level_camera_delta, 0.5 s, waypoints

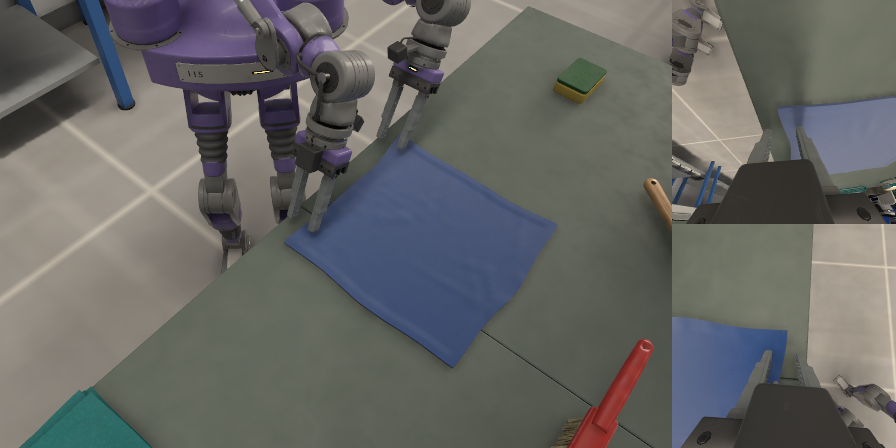R -42 721 560, -24 91 -35, -76 4 64, 34. L 112 722 745, -29 87 -40, 76 -5 -65, 34. Camera 1607, 1 80 60, 100 -1 0

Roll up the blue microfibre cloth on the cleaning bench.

R501513498500500500492 L501512499500500500492
